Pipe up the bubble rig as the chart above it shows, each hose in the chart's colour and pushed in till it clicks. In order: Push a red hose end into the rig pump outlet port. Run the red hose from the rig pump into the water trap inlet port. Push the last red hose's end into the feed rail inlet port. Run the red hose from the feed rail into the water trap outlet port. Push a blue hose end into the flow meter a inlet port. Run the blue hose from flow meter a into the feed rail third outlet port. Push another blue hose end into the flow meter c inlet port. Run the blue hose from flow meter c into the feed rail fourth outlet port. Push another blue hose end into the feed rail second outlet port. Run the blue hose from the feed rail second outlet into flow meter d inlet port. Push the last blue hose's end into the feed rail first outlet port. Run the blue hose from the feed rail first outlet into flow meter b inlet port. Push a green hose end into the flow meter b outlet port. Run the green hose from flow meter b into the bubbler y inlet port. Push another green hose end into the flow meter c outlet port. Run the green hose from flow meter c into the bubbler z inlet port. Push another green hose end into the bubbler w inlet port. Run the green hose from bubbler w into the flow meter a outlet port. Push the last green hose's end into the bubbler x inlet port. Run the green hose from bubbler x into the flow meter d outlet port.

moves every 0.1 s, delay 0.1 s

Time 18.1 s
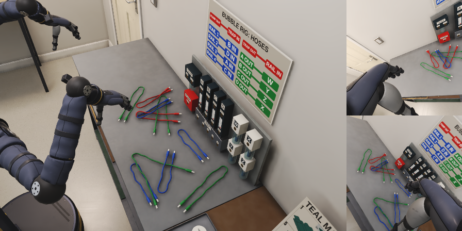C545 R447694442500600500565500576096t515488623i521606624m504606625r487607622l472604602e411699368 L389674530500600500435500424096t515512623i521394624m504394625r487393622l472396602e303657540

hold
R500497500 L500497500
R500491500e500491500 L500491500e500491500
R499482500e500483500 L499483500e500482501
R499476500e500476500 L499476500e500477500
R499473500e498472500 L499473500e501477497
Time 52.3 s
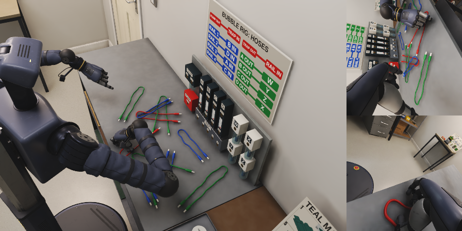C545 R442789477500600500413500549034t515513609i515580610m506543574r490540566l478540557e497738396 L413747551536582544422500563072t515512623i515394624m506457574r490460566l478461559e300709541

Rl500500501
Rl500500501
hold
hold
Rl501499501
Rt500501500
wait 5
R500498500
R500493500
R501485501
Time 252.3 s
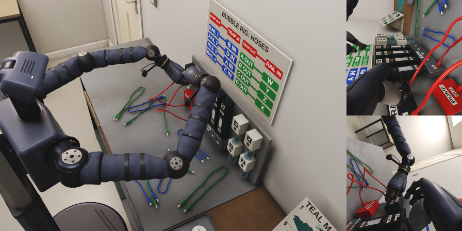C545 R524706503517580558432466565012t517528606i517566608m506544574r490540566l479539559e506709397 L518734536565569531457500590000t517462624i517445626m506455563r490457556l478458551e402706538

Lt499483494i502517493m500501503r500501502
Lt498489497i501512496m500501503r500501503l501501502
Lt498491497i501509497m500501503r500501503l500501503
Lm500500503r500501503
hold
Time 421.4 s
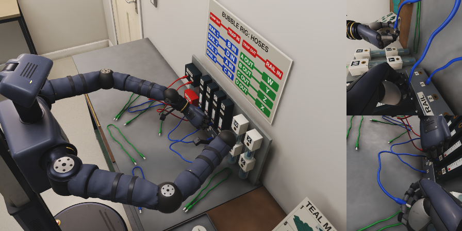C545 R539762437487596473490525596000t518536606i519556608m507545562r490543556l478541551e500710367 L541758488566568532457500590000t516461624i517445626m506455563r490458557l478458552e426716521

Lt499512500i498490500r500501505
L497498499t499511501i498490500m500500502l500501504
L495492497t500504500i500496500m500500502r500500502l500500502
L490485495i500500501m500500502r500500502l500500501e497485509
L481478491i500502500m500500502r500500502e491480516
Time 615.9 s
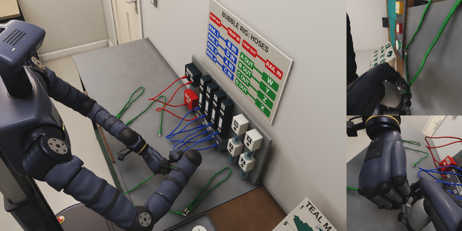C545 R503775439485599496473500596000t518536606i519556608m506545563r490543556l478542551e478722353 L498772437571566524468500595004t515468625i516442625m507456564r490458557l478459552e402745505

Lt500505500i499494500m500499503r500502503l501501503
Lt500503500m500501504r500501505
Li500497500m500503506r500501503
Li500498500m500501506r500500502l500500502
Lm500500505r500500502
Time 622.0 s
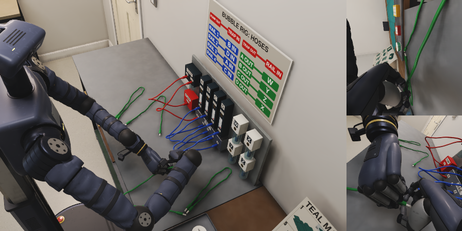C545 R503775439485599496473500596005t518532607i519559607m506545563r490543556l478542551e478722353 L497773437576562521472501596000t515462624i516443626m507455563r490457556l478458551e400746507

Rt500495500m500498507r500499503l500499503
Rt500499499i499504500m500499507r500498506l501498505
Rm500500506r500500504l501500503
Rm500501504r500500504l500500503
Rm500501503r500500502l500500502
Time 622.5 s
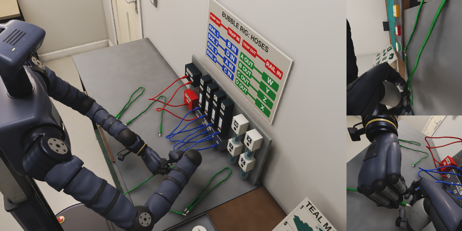C545 R503775439485599496473500596012t518528607i518566608m506543573r490541563l478540557e478722353 L497773437576562521472501596000t515462624i516443626m507455563r490457556l478458551e400746507

R500499500r500500502
R502494501l501500501 Lt505473488
R504486501r500499501l501500501
R507477500r500499501e507488498
R509471497r500499501l500499501
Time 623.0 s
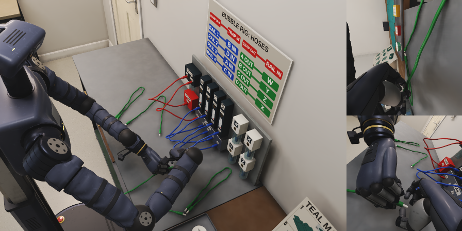C545 R504771440485599496473500596012t518528607i518566608m506544574r490541565l479540559e478721353 L497773437576562522472500596000t515463624i516443625m507455563r490457556l478458551e400746507

R509471491
R509475485 L500501500500499500500
R507481486 L500506502500497500500
R505488490 L499512505500495501500
R502495495 L498516509500491501500
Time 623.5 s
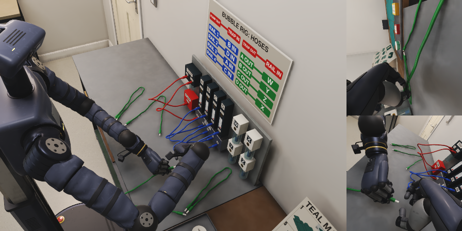C545 R508758434485599496473500596012t518528607i518566608m506544574r490540566l478539559e481714349 L497775438575562524470500595000t515463624i516443625m507455563r490457556l478458551e400746506

L498517512499488501500
L497511514499487501500
L497504514499486502500
L497500514499486502500
L497499514500486501500
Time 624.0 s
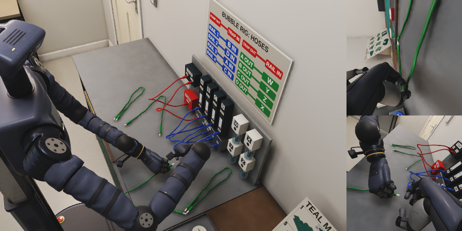C545 R509758433485599496473500596012t518528607i518566608m506544574r490540566l478539559e481714349 L496780446565565540447501585000t515463624i516443625m507455563r490457556l478458551e391753497

L498499515500485501500
L498499514499485501500
L498500514499486501500
L498500514499486501500
L498500514499487501500
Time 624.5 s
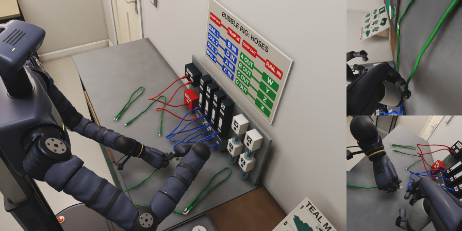C545 R509758433485599496473500596012t518528607i518566608m506544574r490540566l478539559e481714349 L494780454552567553428501570000t515463624i516443625m507455563r490457556l478458551e387755490

L498499512499488501500
L499499510500491501500
L499500506500494501500
L499500503
L500500501500499500500
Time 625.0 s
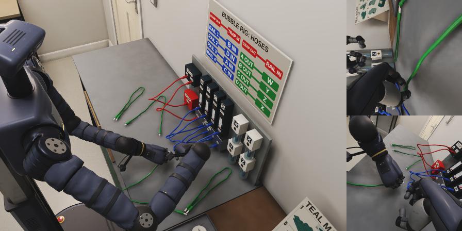C545 R509758433485599496473500596012t518528607i518566608m506544574r490540566l478539559e481714349 L493780459541568560417500556000t515463624i516443625m507455563r490457556l478458551e386756485

hold
hold
R501503493500503500500
R503507486500506500500
R505511477500509500500
R506513471500512500500
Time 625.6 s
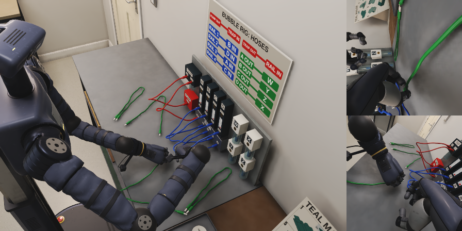C545 R510760430485599497478500598012t518528607i518566608m506544574r490540566l478539559e478714343 L493780459541568560417500556000t515463624i516443625m507455563r490457556l478458551e386756484

R507516466500514500500
R508518464500515500500
R508519463500515499500
R508519462500515500500
R508518462500516500500
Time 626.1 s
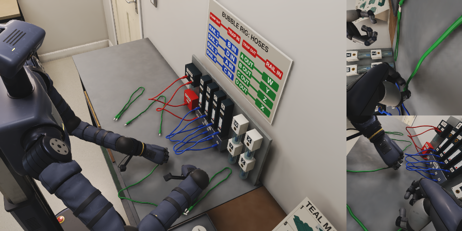C545 R514769411485599501505500600012t518528607i518566608m506544574r490540566l478539559e469711328 L493780459541568560417500556000t515463624i516443625m507455563r490457556l478458551e386756484

R508518463500516500500
R506515468500513500500e488489482
R505513474500510500500
R504509482499507499500
R503506489499505499500 Lt504474489
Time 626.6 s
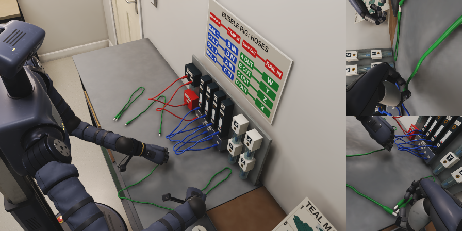C545 R517777395485599505527500596012t518528607i518566608m506544574r490540566l478539559e463707320 L493780459541568561417500556000t515463624i516443625m507455563r490457556l478458551e386756484

R501503495500503500500
hold
hold
hold
R496503500502499499500t500502499i500498499
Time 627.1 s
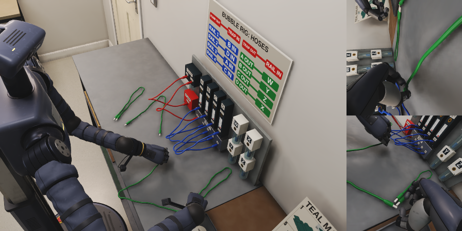C545 R518778392485599505532500595012t518528607i518566608m506544574r490540566l478539559e462706319 L493780459541568561417500556000t515463624i516443625m507455563r490457556l478458551e386756484

R493507500504499499500t500507497i501494497m500500498r500500498l501501499
R489512500507500498500t500502499i500498499m499500500r500501500l501500500
R488516500508500497500t501506498i501494498m500500498r500500498l500500499
R490519500506500498500t500499501i500500501m500500501r500500501l500500501
R495518501504500499500t500505499i500495499m500500499r500500499l500500499
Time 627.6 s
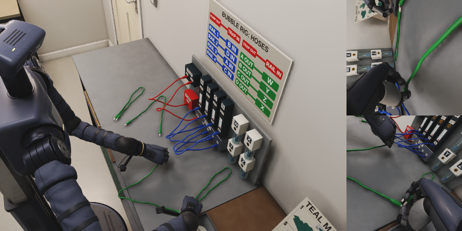C545 R514784392489598515531489594003t518534605i519560605m506544572r490540565l479539559e459708317 L493780459541568561417500556000t515463624i516443625m507455563r490457556l478458551e386756484

R498514501t499497502i499503502m500500502r500500501l500500501
R499509500r500500501
R498506494499500500500
R496505489497500501500i499503504
R494505484496502502500t499498500
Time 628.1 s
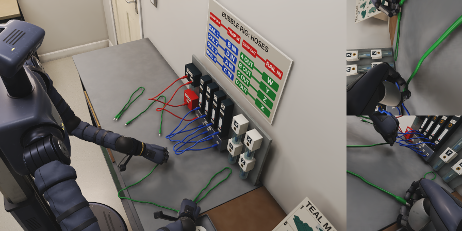C545 R513788392490598517531487594007t518532606i518564606m506544574r490540566l478539560e457711317 L493780459541568560417500556000t515463624i516443625m507455563r490457556l478458551e386756484

R494507482495504502500t500498500
R495508485495505502500i499501504
R496508489494507503500
R497508492494508503500i499502504
R498508494495508503500t499499501
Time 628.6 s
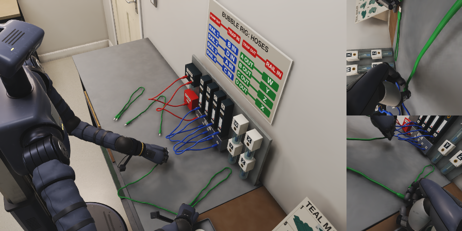C545 R511788386488599510542495591006t518531606i518560606m506544574r490540566l478539560e456705313 L493780459541568560417500556000t515463624i516443625m507455563r490457556l478458551e386756484

R498508495496506502500i498505505
R499508496497504502500i498506505
R499508496i498506505
R499508497498501502500t500501499i498506505
Ri498507505
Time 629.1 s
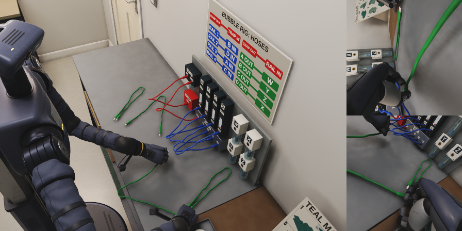C545 R511788385488599509548498588007t517530607i518561607m506544574r490540566l478539560e456703312 L492780459541568560417500556000t515463624i516443625m507455563r490457556l478458551e386756484

hold
hold
hold
R498508499500500500500i498507504
R498508499502500499500
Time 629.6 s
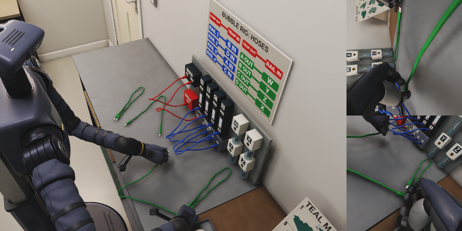C545 R511788385488599509548498588006t517531606i518561608m506544574r490540566l478539560e456703312 L493780459541568560417500556000t515463624i516443625m507455563r490457556l478458551e386756484

R498508499505500498500i498508504
R498507499508499497500t500500501
R498506499508499496500
R499506499507500496500t500499501i499503503
R500504499505500497500i499502502
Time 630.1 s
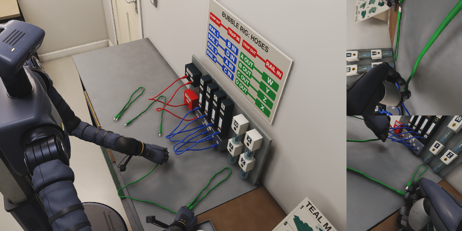C545 R510788385495597522547483587008t518532606i517566610m506544574r490540566l478539560e452704311 L493780459541568561417500556000t515463624i516443625m507455563r490457556l478458551e386756484

R500503499504500498500
Ri500501500
Rt499499500i500498498
R500502500i501496497
hold
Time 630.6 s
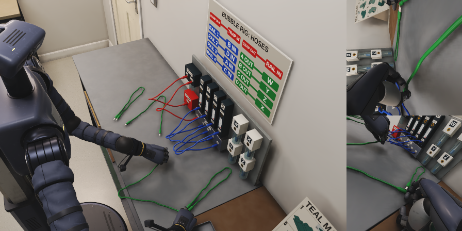C545 R511789385497596526547478585008t518532606i517566610m506544574r490540566l478539560e449707310 L493780459541568561417500556000t515463624i516443625m507455563r490457556l478458551e386756484

Rt499498500
Ri500499499
hold
Rt498498501
Rt499503501i501495500
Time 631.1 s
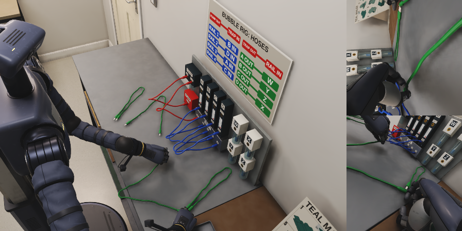C545 R511789385497596526547478586007t518532606i518563608m506544574r490540566l478539560e449707310 L493780459541568560417500556000t515463624i516443625m507455563r490457556l478458551e386756484

hold
Rt500504500i501495500 L500500500
Ri500495500
Rt499503500i500495500
Ri500495500
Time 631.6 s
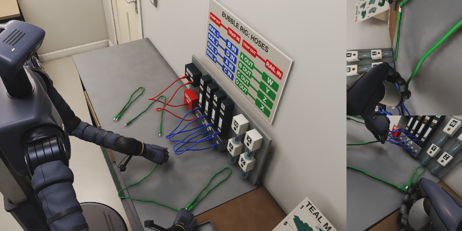C545 R510789384497596526547478586000t518535607i519556608m506544574r490540566l478539560e449707310 L493780459541568561417500556000t515463624i516443625m507455563r490457556l478458551e386756484

Rt500503500i501495500
Rt500503500
Rt500504500
Rt500504499
Rt500502499i500499499 Lt505474489i506528485
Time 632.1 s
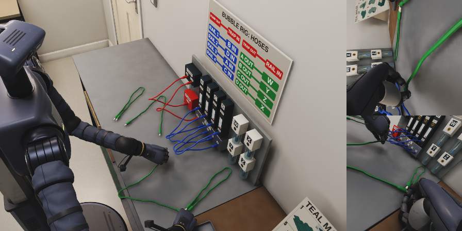C545 R511789385497596526547478586000t518539607i519551609m506544574r490540566l478539560e449707310 L493780459541568561417500556000t515463624i516443625m507455563r490457556l478458551e386756484

R500499501t500502498i500497497m500500499r500500499l501500499
R500498501i500497498m500500497r500500497l501500497
hold
R500498500m500500497r500500497l500500498
R499494500499500501500m500500497r500501498l500501498
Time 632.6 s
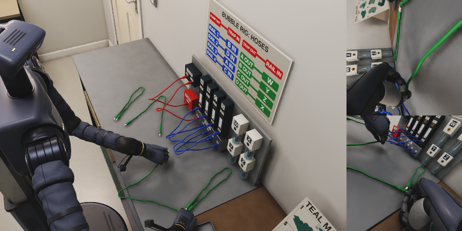C545 R511789385497596526547478586000t517539606i519551608m506544572r490540563l479539557e449707310 L493780459541568561417500556000t516464625i516444625m507455563r490457556l478458551e386756485

R498492499498500502500m500500497r500501498
R497493498495500503500
R495496497492500504500
R494497496491500505500
R494499496491500505500
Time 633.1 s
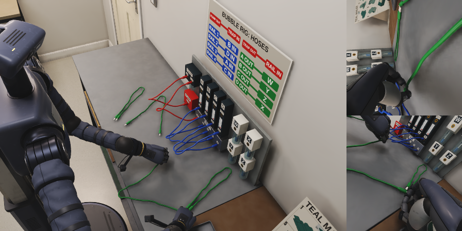C545 R509786384492598518548488587000t517539606i519551608m507544568r490541561l479540555e452701309 L493780459541568561417500556000t516464625i516444625m507455563r490457556l478458551e386756484

R495502496492500504500
R497504496494500503500
R498506498e503500502
R499506500499500501500t500501499
hold
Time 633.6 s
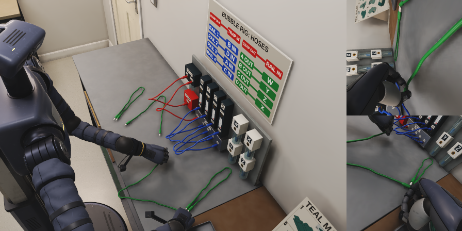C545 R507788382487599508548500588000t517539606i519551608m507544568r490541561l479540555e455698310 L493780459541568561417500556000t516464625i516444625m507455563r490457556l478458551e386756484

hold
R500500500
hold
Ri500499499
Rt500498500i499504500m500500502r500500501l500500501
Rt500493501i499511500m500499504r500500502l500499503
Rt500491501i498513500m500500505r500501503l500498503
Rm500500503r500500502l500499503
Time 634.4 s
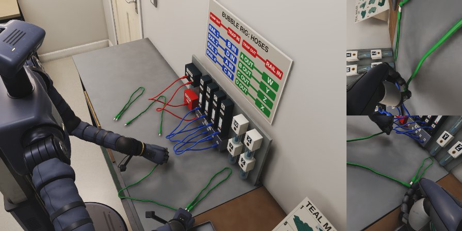C545 R507788382486599508548500588000t517536606i519555608m507543571r490541562l479540557e455699310 L493780459541568561417500556000t516464625i516444625m507455563r490457556l478458551e386756485

Rt500497500m500500502r500500502 Lt503473488
R500501500i500501500
R500502500r500499501
R500503500i500499500r500499501
R500504500
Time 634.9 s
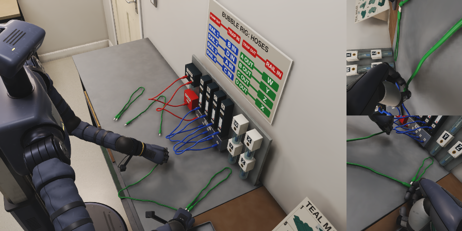C545 R507789382486599507548500588009t517530606i518565608m507543574r490541565l478539559e455699311 L493780459541568561417500556000t516464624i516444625m507455563r490457556l478458551e386756485

R499503500
hold
hold
R500500500t500502500i500498500
Rt500505500i501495500
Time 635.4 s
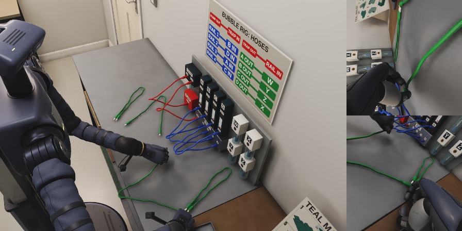C545 R507790382486599507548500588008t517530606i518564608m507543574r490540566l478539559e455700311 L493780459541568561417500556000t516464624i516444625m507455563r490457556l478458551e386756485

hold
Ri501495500
Ri500495500
Rt500501500i500495500
Rt500502500i500495500
